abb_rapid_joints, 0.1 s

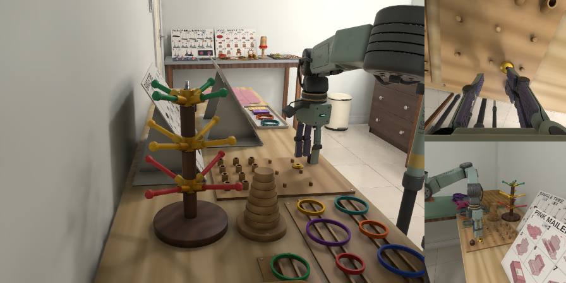R joints -3 106 91 134 79 78 -111, 372 -312 49, 0 0 -100, -32 -95 0, 46. Torso joints 613. Base. Camera 1105 224 399, -57 -75 -34, -80 60 0
MoveAbsJ [-2.7,105.9,91.0,134.1,79.1,78.2,-111.4], vmax, fine, tool0;
g_MoveTo 45.6;
Set_torso [613.2];
Set_base [0.0,0.0,0.0];

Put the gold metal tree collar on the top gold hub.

MoveAbsJ [-2.4,105.6,90.3,133.3,78.7,79.1,-104.1], vmax, fine, tool0;
